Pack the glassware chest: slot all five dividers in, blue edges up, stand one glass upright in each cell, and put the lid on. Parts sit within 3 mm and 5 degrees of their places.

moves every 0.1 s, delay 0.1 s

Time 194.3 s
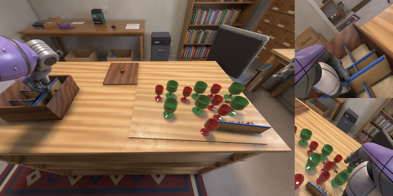C548 R584542293500600500501500600096t515488623i521606624m504606625r487607622e621512205 L377592347493600498600507502000t515460624i524446625m506446626r490463562e392525278 E500548

L501502502
L499502502
L498502501
L499501499
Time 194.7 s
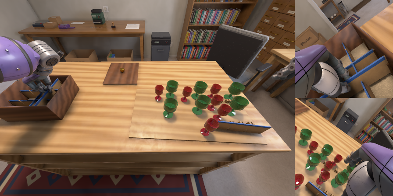C548 R584542293500600500501500600096t515488623i521606624m504606625r487607622e621512205 L377593348493600498600507502000t515460624i524446625m506446626r490463562e392525278 E500548

L500502499
L500506499
L500511500e502502502
L500513500e503501503
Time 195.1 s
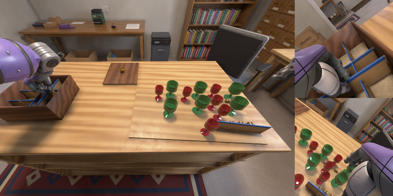C548 R584542293500600500501500600096t515488623i521606624m504606625r487607622e621512205 L377595348493600498600507502000t515460624i524446625m506446626r490463562e392526278 E500548

L501512500e502503502
L500507500
L500503500
hold
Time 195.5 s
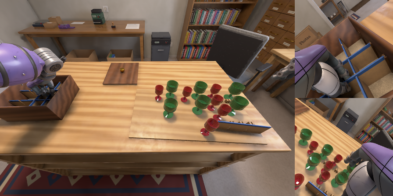C548 R584542293500600500501500600096t515488623i521606624m504606625r487607622e621512205 L377598348493600498600507502000t515460624i524446625m506446626r490463562e393527279 E500548

hold
Lt501493498i499503499m500503499r500501501
Lt500498500i500501500m500501500r500501500
Lt500501500i500499500m500499500r500499500
Lt500501500i500499500m500499500r500499499
Lt500502500i500498500m500498500
Lt500502500i500497500m500497500
Lt500505500i500495500m500495500r500500501
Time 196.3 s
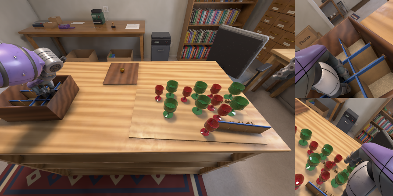C548 R584542293500600500501500600096t515488623i521606624m504606625r487607622e621512205 L377598348493600498600507502003t515462625i524444626m506444626r490462561e393527279 E500548

Li500496500r500499503
Lr500498504
hold
hold
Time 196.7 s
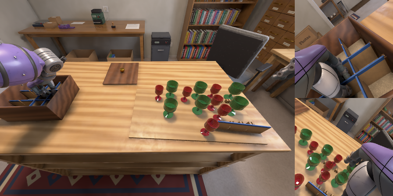C548 R584542293500600500501500600096t515488623i521606624m504606625r487607622e621512205 L377598348493600498600507502012t515466625i524440626m506440626r490461564e393527279 E500548

Lr500499501
hold
hold
L500491500
L500480500
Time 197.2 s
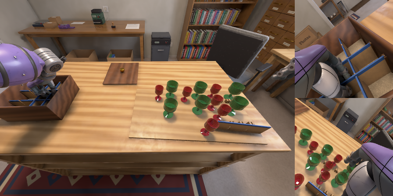C548 R584542293500600500501500600096t515488623i521606624m504606625r487607622e621512205 L377598348493600498600507502012t515467625i524440626m506439626r490460566e393527279 E500548

L500466500
L503458499500501500500
Re500500501 L518459496500505500500e495480491
L536468492500510500500e496482492
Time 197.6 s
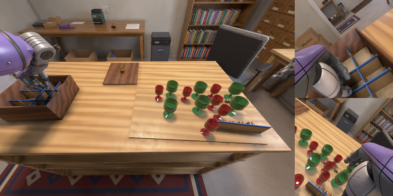C548 R584542293500600500501500600096t515488623i521606624m504606625r487607622e621512205 L380582347493600498600507499012t515467625i524440626m506439626r490460566e391520276 E500548

L553482489500515500500e496488492
L562495487500518499500e499493497
L567501485499520499500
L567502485499519499500
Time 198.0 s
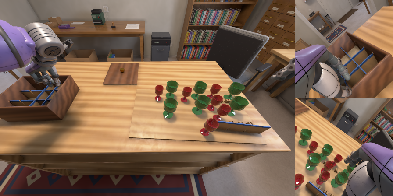C548 R584542294500600500501500600096t515488623i521606624m504606625r487607622e621512205 L404577342493600501597507475012t515467625i524440626m506439626r490460566e390517274 E500548

L567502485500519499500e510496511
L568502486500520499500e517494517
L566502486500519500500e520495520
L568502485499520499500e525496523
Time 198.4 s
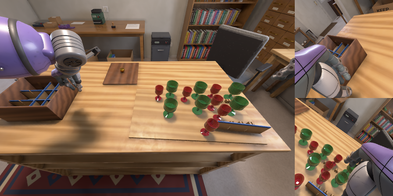C548 R584542293500600500501500600096t515488623i521606624m504606625r487607622e621512206 L432578336493600503586508449012t515467625i524440626m506439626r490460566e396514280 E500548

L566502485499519499500e527494523
L568502485500519499500e532494525
L568501486500520499500e536496525
L566501486500519499500e540497524
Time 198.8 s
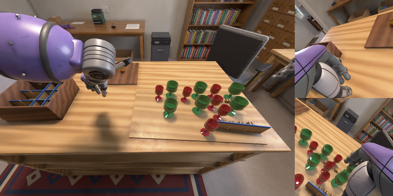C548 R584542293500600500501500600096t515488623i521606624m504606625r487607622e621512205 L460578329494600505569507428012t515467625i524440626m506439626r490460566e410512290 E500548

L566502486499519499500e541496522
L564501486500519499500
L558502487500517499500
L550500489500515499500
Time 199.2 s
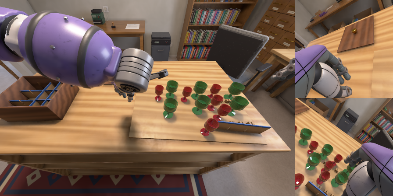C548 R584542293500600500501500600096t515488623i521606624m504606625r487607622e621512205 L486579323496600506547507412012t515467625i524440626m506439626r490460566e428512299 E500548

L536500493499511499500e525500507
L524500495500507499500e517499504
L511500498500503499500e510498501
L504501499
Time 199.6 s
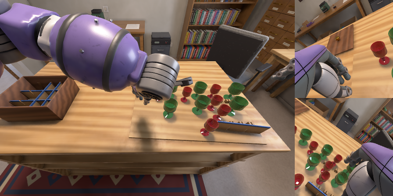C548 R584542294500600500501500600096t515488623i521606624m504606625r487607622e621512205 L498579321498600506537506407012t515467625i524440626m506439626r490460566e436512301 E500548

hold
hold
B500499499
B500495490
B500487475
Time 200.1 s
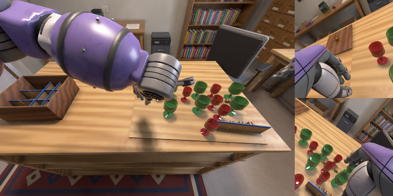C548 R584542293500600500501500600096t515488623i521606624m504606625r487607622e621512205 L498579321498600505537506407012t515467625i524440626m506439626r490460566e437511301 E500548

B500478460
B500473452
B500474453
B500480463
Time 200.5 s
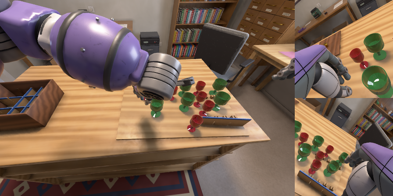C548 R584542293500600500501500600096t515488623i521606624m504606625r487607622e621512203 L498579321498600505537506407012t515467625i524440626m506439626r490460566e438511302 E500548

B500490480
B501494488
B502491480
B504482464
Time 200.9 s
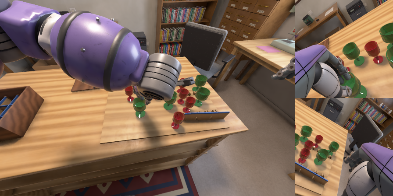C548 R584542293500600500501500600096t515488623i521606624m504606625r487607622e622512204 L498579321498600506537506407012t515467625i524440626m506439626r490460566e438511302 E500548

B504475452
B504473451
B504478459
B503487474
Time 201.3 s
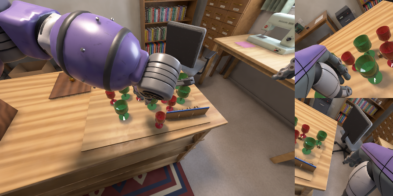C548 R584542293500600500501500600096t515488623i521606624m504606625r487607622e621512204 L498579321498600505537506407012t515467625i524440626m506439626r490460566e437511302 E500548

B502494486
B503492484
B506484469
B508477455
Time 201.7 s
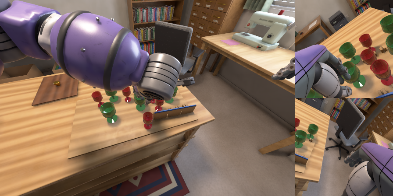C548 R585541293500600500501500600096t515488623i521606624m504606625r487607622e623512204 L498579321498600506537506407012t515467625i524440626m506439626r490460566e440511302 E500548

B509475451
B508477456
B506484469
hold
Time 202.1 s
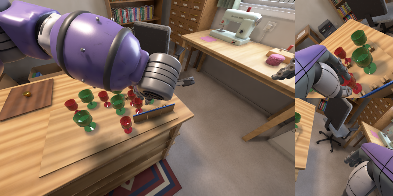C548 R584542293500600500501500600096t515488623i521606624m504606625r487607622e621512204 L498579321498600505537506407012t515467625i524440626m506439626r490460566e437511301 E500548

hold
hold
hold
hold
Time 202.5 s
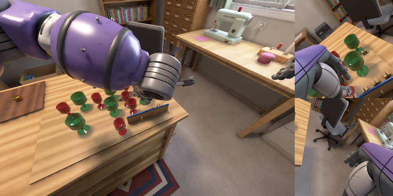C548 R584542293500600500501500600096t515488623i521606624m504606625r487607622e621512205 L498579321498600505537506407012t515467625i524440626m506439626r490460566e436511301 E500548

hold
hold
hold
hold
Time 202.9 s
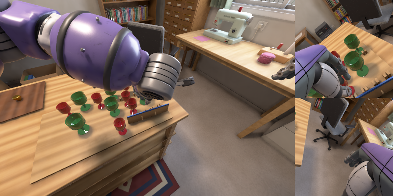C548 R584542293500600500501500600096t515488623i521606624m504606625r487607622e621512205 L498579321498600505537506407012t515467625i524440626m506439626r490460566e436511301 E500548

L503508500
L505517500500501500500
L504525499
L501529500
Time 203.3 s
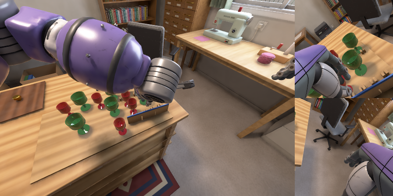C548 R584542293500600500501500600096t515488623i521606624m504606625r487607622e621512205 L499583321498600505536506407012t515467625i524440626m506439626r490460566e438515302 E500548

L500530500e506515503
Re500500500 L500527500e506514503
L500521500
L499517499
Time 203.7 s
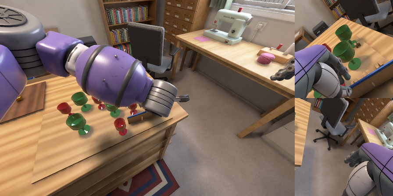C548 R584543294500600500501500600096t515488623i521606624m504606625r487607622e621512205 L499595321498600506536506407012t515467625i524440626m506439626r490460566e440521303 E500548

L500507500
hold
hold
hold
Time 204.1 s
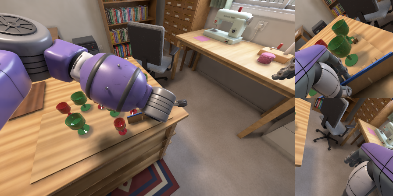C548 R584542293500600500501500600096t515488623i521606624m504606625r487607622e621512205 L499598320498600505536506407012t515467625i524440626m506439626r490460566e440523303 E500548

Lt500494500i500506500m500506500
hold
Lt500493499i500506499m500507499
Lt500494499i500506499m500506499
Lt501495498i499503499m500503498
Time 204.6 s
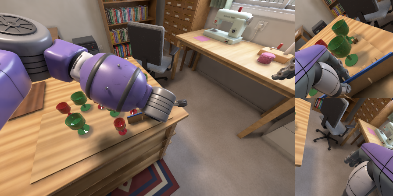C548 R584542293500600500501500600096t515488623i521606624m504606625r487607622e621512205 L499598320498600505536506407000t515461625i524446625m506446626r490460566e440523303 E500548

Lt501490497i499504499m500504498r500500497
hold
Lr500500497
Li499505498m499505498r500500497
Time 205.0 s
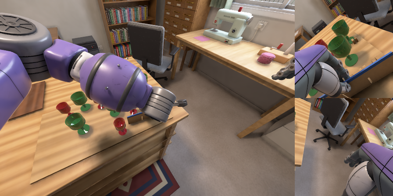C548 R584542293500600500501500600096t515488623i521606624m504606625r487607622e621512205 L499598320498600505536506407000t515460624i524446626m507446626r490460563e440523303 E500548

Lr500502499
hold
Li499504499r500502499
Lr500502500
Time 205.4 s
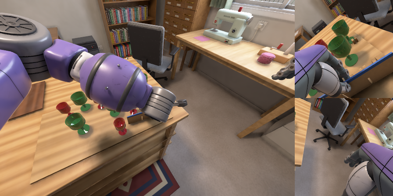C548 R584542293500600500501500600096t515488623i521606624m504606625r487607622e621512205 L499598320498600505536506407000t515460625i524446625m506446626r490462562e440523303 E500548

hold
hold
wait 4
L500491500
L500480500
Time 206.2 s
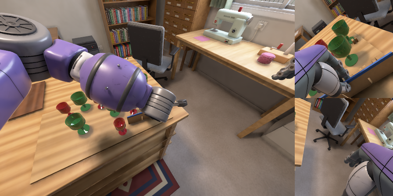C548 R584542293500600500501500600096t515488623i521606624m504606625r487607622e621512205 L499597320498600505536506407000t515460625i524446626m506446626r490463562e440522303 E500548

L500465500e496476496
L500455500
L500447500
L497446500500501500500
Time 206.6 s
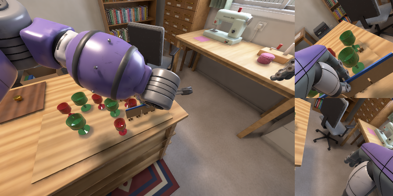C548 R584543294500600500501500600096t515488623i521606624m504606625r487607622e621512205 L499581321498600506536506407000t515460625i524446626m506446626r490463562e437513302 E500548

L484453503500507500500
L467466507500513501500e450482479
L451482510500519500500e431494469
L445495510500522500500e423508461
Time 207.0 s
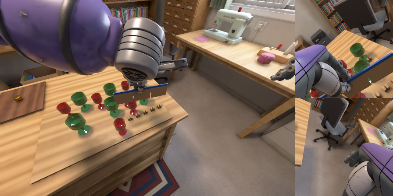C548 R584542294500600500501500600096t515488623i521606624m504606625r487607622e621511205 L490565323498600506524506403000t515460625i524446626m506446626r490463562e426505296 E500548

L441500511500524500500e420517451
L441501511500524500500e431523445
L440501510500524500500e439525439
L440503508499524500500e453524440
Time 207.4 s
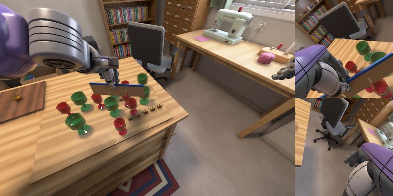C548 R584542293500600500501500600096t515488623i521606624m504606625r487607622e621512205 L463565328501600506486506401000t515460625i524446626m506446626r490463562e388513271 E500548

L440501506500524500500
L439501503500525500500
L440501498500525501500
L440502496500524501500
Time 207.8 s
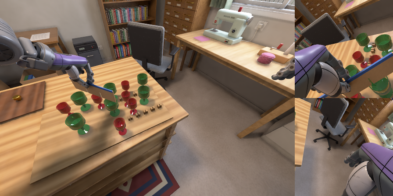C548 R584542293500600500501500600096t515488623i521606624m504606625r487607622e621512205 L438566329503600504453505412000t515460625i524446626m506446626r490463562e376523249 E500548

L441502494500524501500
L441501494500525500500
L444501494500525500500
L451500494501522500500
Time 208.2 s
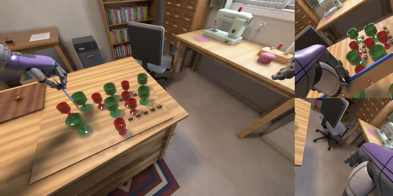C548 R584542293500600500501500600096t515488623i521606624m504606625r487607622e621512205 L413566327505600503426506433000t515460625i524446626m506446626r490463562e374527240 E500548

L463500495501517501500
L476500497500511501500
L488501499
hold
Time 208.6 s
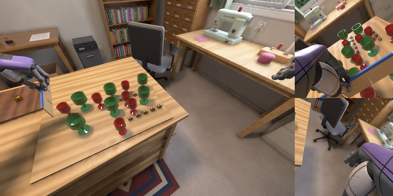C548 R584542293500600500501500600096t515488623i521606624m504606625r487607622e621512205 L402566325506600503416506446000t515460625i524446626m506446626r490463562e374527240 E500548

L500500500500501500500
hold
hold
hold
B498503501
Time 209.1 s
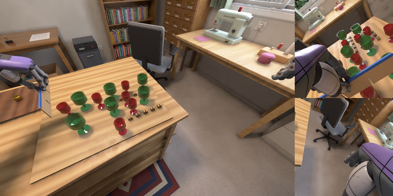C548 R584542293500600500501500600096t515488623i521606624m504606625r487607622e621512205 L402566325506600503415506447000t515460625i524446626m506446626r490463562e374527241 E500548

B495509503
B492516505
B489523507
B487528508
